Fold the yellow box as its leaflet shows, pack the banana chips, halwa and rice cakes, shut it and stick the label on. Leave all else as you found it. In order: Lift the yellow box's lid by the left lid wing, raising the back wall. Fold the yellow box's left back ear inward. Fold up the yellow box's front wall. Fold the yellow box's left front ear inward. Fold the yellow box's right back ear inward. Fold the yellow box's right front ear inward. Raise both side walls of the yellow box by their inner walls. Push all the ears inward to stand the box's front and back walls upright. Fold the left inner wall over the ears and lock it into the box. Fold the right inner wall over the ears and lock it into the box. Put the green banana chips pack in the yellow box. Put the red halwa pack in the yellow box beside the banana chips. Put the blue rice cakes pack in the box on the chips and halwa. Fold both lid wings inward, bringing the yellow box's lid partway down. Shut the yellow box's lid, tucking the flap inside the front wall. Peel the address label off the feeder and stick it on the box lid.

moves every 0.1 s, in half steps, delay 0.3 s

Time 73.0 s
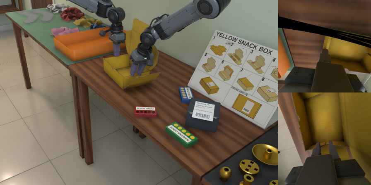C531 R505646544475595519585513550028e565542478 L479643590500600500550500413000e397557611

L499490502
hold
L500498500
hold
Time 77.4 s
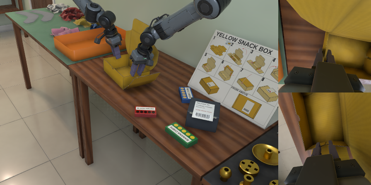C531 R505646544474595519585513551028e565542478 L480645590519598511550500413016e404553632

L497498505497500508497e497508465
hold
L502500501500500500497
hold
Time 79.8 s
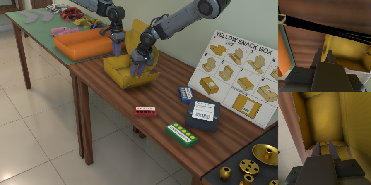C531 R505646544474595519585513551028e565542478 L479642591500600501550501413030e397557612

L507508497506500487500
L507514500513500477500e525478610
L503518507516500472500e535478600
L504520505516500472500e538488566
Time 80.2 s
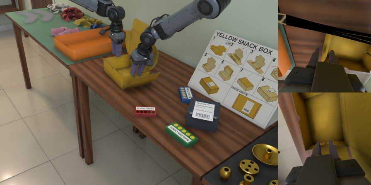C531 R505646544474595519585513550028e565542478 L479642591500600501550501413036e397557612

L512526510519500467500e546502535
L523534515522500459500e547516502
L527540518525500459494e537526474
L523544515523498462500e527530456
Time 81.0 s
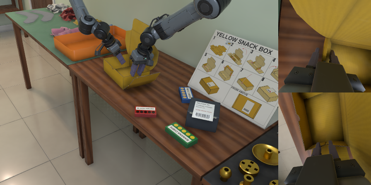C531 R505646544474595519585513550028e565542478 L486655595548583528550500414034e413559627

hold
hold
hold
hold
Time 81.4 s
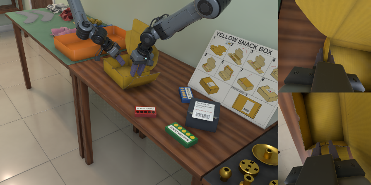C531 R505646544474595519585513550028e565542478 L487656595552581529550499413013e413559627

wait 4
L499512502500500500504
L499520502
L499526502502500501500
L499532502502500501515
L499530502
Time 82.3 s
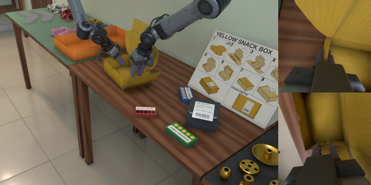C531 R505646544474595519585513550028e565542478 L487656595551581529550500413013e413559626

hold
hold
L499514502505498496500
L491492496503498499500
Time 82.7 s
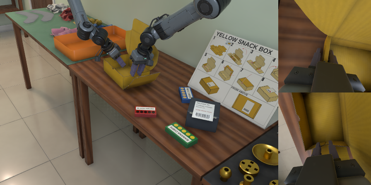C531 R505647544474595519585513550028e565542478 L487658595550582528550500413028e414559626

L481468490501500503496
L476454486492500516500
L478454486483498529494e484474542
L485460490480500534500
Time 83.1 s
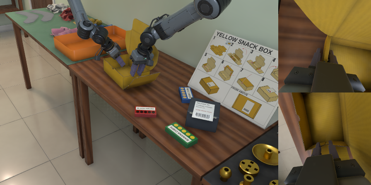C531 R505646544474595519585513550028e565542478 L485656594548583528550500413028e413559627

L486468488480500534500
L488472490481500533493
L494478494482500531500
L497484498484500528500
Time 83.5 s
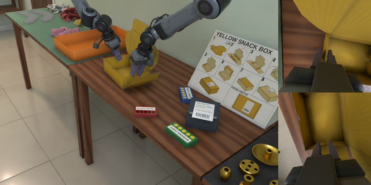C531 R505646544474595519585513550028e565542478 L481647591529594517550500413022e409554634

L498486499485500526495e466524389
L494492501488500521500e482522404
L495498504493500510497
hold
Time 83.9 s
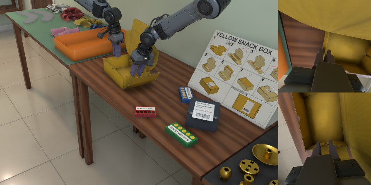C531 R505647544474595519585513550028e565542478 L480642590507600504550500414010e400554625

L499500502500500500497
L500504500
L500512500
L501516503
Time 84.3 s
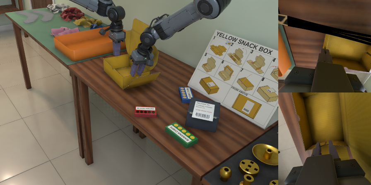C531 R505647544474595519585513551028e565542478 L479642590500600500550500414000e397557612

L501516503
L500522500
L500528500
L500532500
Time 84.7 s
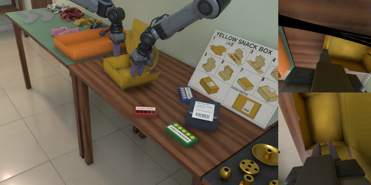C531 R505647544474595519585513550028e565542478 L479643590500600500550500414000e398557613

hold
hold
hold
hold
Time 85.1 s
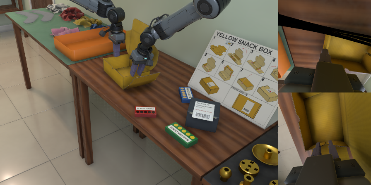C531 R504647544474595519585513550028e565542478 L479643590500600500550500414000e398557613

L501510503
L502492504500500500540
L503490507501502498540
L502492504501502498540
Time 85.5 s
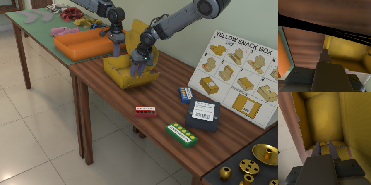C531 R504647544474595519585513550028e565542478 L479643590500600500550500414000e398557613

L500498500500500500540
L500500500500500500540
L500500500502500501531
hold
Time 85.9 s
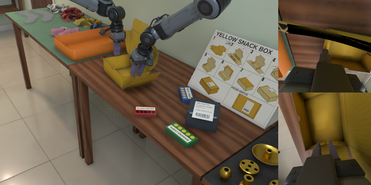C531 R505647544474595519585513550028e565542478 L479642591500600500550500413006e397557612

hold
L500502500499500497500
L506508499505500489500
L508514498512500479500e526478606
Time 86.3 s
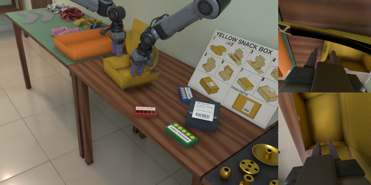C531 R505647544474595519585513550028e565542478 L479642591500600501550501413044e398557613

L506516502515500474500e536478601
L503518502515500474500e539486569
L511524505518500469500e546500540
L521530512521498461500
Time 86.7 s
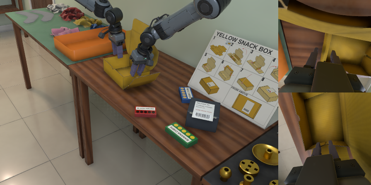C531 R505647544474595519585513551028e565542478 L481644591511599507550500413044e401555625

L526534515523498458497
L526540512524500461500
L521542509520500466500
L510526507512500479500
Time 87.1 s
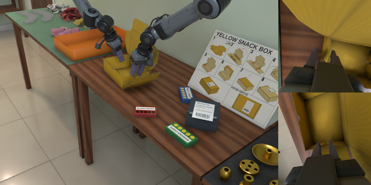C531 R505647544474595519585513550028e565542478 L484650593535591520550500413044e410555634

L498510506504500493471
L496504509499498497500
L493504510498498499472
L494506508498500499500
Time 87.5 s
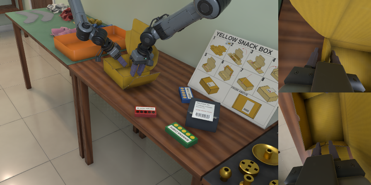C531 R505647544474595519585513550028e565542478 L488656595553579531550500413034e415560626

hold
L497506505
hold
hold
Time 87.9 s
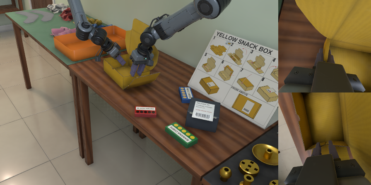C531 R505647544474595519585513551028e565542478 L488656595554579530550499414013e414559626

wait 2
L497510505500500500506
L497516505
L497522505e509504497
L497526505502500501500
L497528505
L499532504
L499530504504500498500
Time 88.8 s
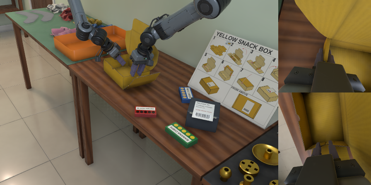C531 R505647544474595519585513550028e565542478 L488657595553579530550499414014e415559626

hold
hold
L501528506
L501530506
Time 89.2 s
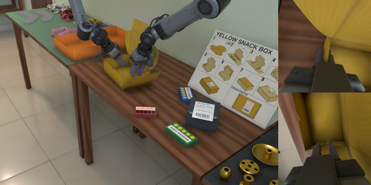C531 R504647544474595519585513550028e565542478 L487658595551581529550500413013e415559627

R501500498500500500500 L501500498500500500500
hold
hold
hold
hold
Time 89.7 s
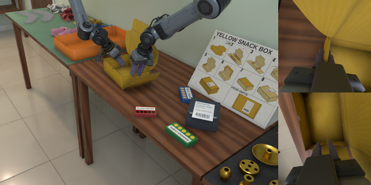C531 R505646544474595519585513550027e565542478 L487658595550582529550500413014e415559627

L504502501504500491500
L505504503507500486500
L507506504510500485500
L507510504510500485500
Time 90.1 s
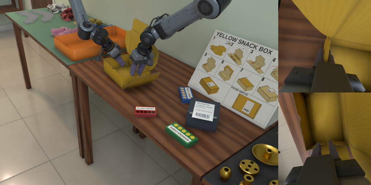C531 R504646544474595519585513550029e565542478 L487658595550582529550500413013e415559627

L507512504510500485500
L507516504510500485500
L507520504510500485500
L507522504510500485510
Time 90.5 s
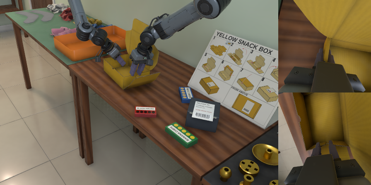C531 R504646544474595519585513550029e565542478 L488657595553579530550499414013e415560626

L507524504510500485506
hold
hold
hold
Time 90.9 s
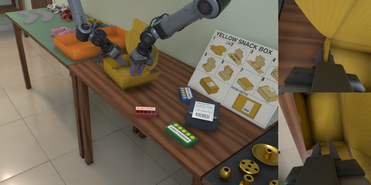C531 R504646544474595519585513550029e565542478 L488657596555577531550499414013e415560625

hold
hold
hold
R503506495 L499502502508500488507
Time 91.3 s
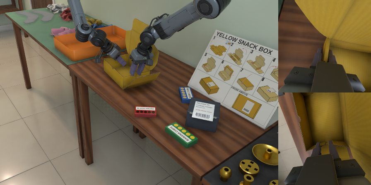C531 R504646544474595519585513550029e565542478 L488657595556577531550499413019e415560625

R503508495 L491480499508500491506e496500495
R502510497 L481464492503500499500e491492511
L478458490494500513500
R501510498 L477466487484500528496
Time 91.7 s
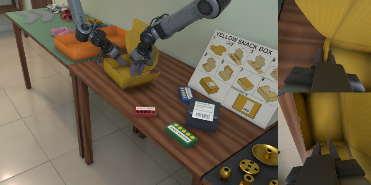C531 R504646544474595519585513551028e565542478 L488656595557576532550499413019e415560625

L478474486477500538494
L482480488476500539500
L485484490479500536500e466480511
L487484491480500534495e453490484
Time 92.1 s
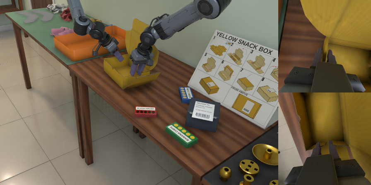C531 R504646544474595519585513551029e565542478 L484649593548584527550500413022e412557631

L490486493482500531500
L497488498484500528500
L497490498484500528495e469522403
L494492501488502521500e484520415
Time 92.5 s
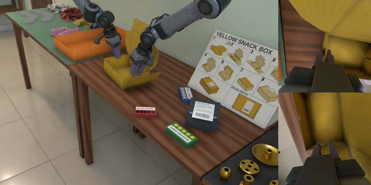C531 R504646544474595519585513550029e565542478 L480644590519598510550499414015e402553631

L495498504496502509497e496510459
L498500503
L501500503500500500497
L502504501
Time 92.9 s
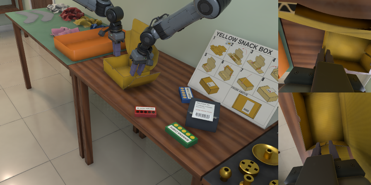C531 R504646544474595519585513551029e565542478 L479642590503600501550499414010e398556617

L500512500
L500516500
L499516502
L500518500
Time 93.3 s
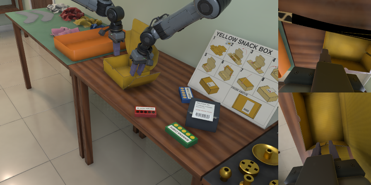C531 R504646544474595519585513550029e565542478 L479642590502600501550500413000e398557615

L500524500
L500526500
R502510497
hold
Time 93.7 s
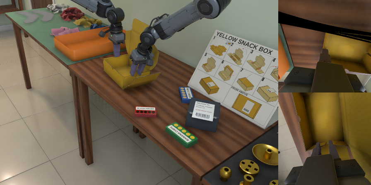C531 R504646544474595519585513550029e565542478 L479644590502600501550500413000e399557616

hold
R505476484498510499497
R508444474499522502490 L501524503
R507440471501538503500
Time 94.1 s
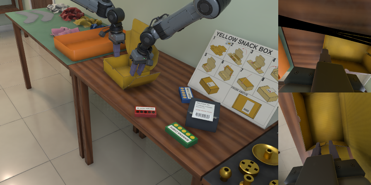C531 R504646544474595520585513550029e565542478 L479644590501600501550500413000e399557615

R509452475501552503487 L501522503
R515464469499558509500e494466433
R525472462499560516500e496456433
R533476450498560521500
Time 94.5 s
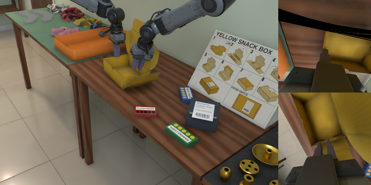C531 R505636539478594524594514531016e566537468 L479644590501600500550500413000e399557615

R537478443496560524500
R540484443497558527500
R540490447497558527500
R535502454494558527500
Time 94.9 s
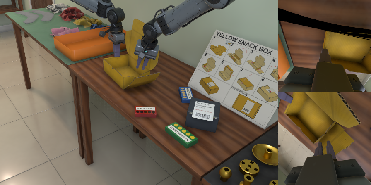C531 R511630530479592532595526485016e564528453 L479644590501600500550500413000e399557615

R532514459493556529500
R530524465493552529500
R526532472493546524516
R514548486496532517500
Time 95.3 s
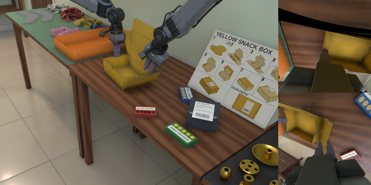C531 R519629519476589539572543445016e562517442 L479644590501600500550500413000e399557615

R502558501499516509534e499540523
R491544521502506504500
R483522532503502502540
R474498543507500504528
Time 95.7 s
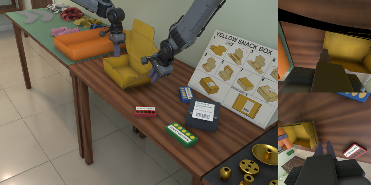C531 R523638514474587543545550426016e561517440 L479644590501600500550500413000e399557615

R471480551508500506500
R470478557511500505500
R469484558511500505500
R471494555512502503500
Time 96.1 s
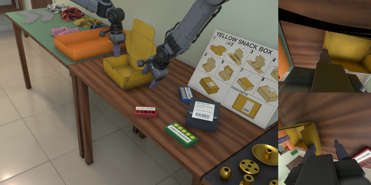C531 R519641523472584547542555428064e560524445 L479644590501600500550500413000e399557615

R478504548512504501500
R486514543511508495500
R493518543511510491500e483536522
R498522539507514486500
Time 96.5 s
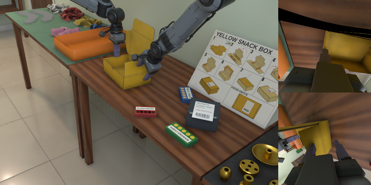C531 R512639535470578554539562432064e559530449 L479644590501600500550500413000e398557615

R506522538506516480492
R509522530502518475500
R511518519497518472482
R511514509492516468500
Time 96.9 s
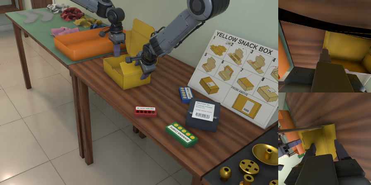C531 R510643544481577562539563433064e555537453 L479644590501600500550500413000e399557615

R509514504488514468486
R509516504488512468500
R507516507488510468497
R506520506485508468500
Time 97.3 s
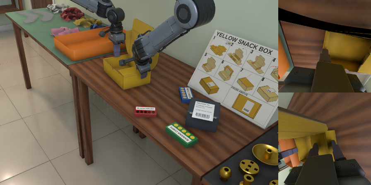C531 R512646548506580560543552427041e547545455 L479644590501600500550500413000e399557615

R503522507484506470497e453542546
R504526505480506472500
R504528508479504474500
R504526505478500476500
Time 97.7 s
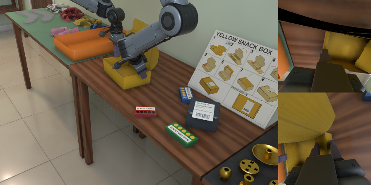C531 R513648548529582550548533419035e536554460 L479644590501600501550500413000e399557615

R503526502474500478500
R504528501472500481500
R504524498473500482490
R505520496
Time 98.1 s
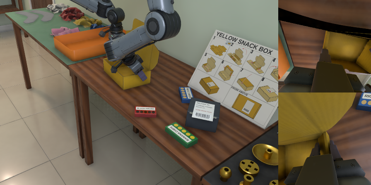C531 R514654549548581533550505414035e523563474 L479644590501600500550500413000e399557615

R502510497500500500490
R504508493505500503500e515496491
R506508492507500504490
R508508488508500506479
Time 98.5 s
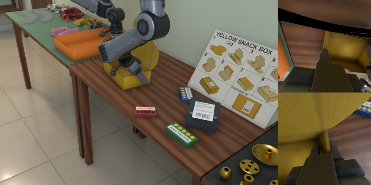C531 R514656548554581524550492414036e518565480 L479644590501600500550500413000e399557615

R508508488507500504490
R507508490502500501490
R507508490497500501490
R504508493496500499491
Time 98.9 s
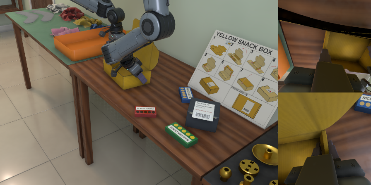C531 R515657548550581531551502414027e522564476 L479644590501600500550500413000e399557615

R503508495497500498491
R505504496498500499479
hold
hold
